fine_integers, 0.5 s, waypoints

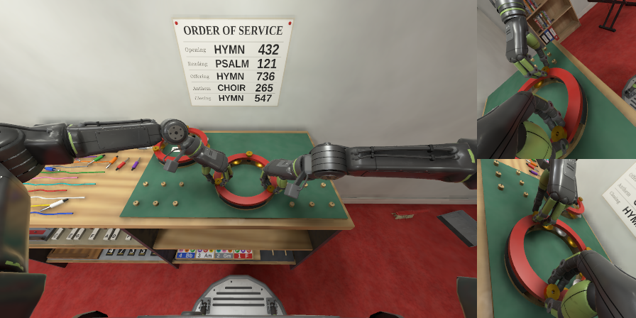R 404 -110 71, 0 1 -100, 72 70 1, 17, tips 15 31 124, 25 64 125, 6 62 125, -10 43 56, -22 42 51. L 431 73 69, -1 1 -100, 4 100 1, 17, tips 16 -31 124, 24 -62 125, 7 -64 124, -10 -43 56, -22 -42 50. Base. Head 0 46. Camera 102 0 519, 70 0 -72, 0 -100 0
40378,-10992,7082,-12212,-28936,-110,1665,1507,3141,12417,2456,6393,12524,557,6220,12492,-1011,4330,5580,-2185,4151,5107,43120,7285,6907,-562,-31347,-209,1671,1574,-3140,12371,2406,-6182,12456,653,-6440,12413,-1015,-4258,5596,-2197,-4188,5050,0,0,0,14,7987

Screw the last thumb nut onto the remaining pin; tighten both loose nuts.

40400,-10978,7045,-12215,-28924,-121,175,1972,6076,11198,2159,4835,11950,549,4829,11833,-1041,4274,5593,-2132,4107,5150,43153,7245,6797,-5079,-30882,-49,145,1644,-5849,11264,2157,-4851,12076,615,-5425,12014,-1064,-4206,5662,-2140,-4144,5077,-2,-5,0,9,7987
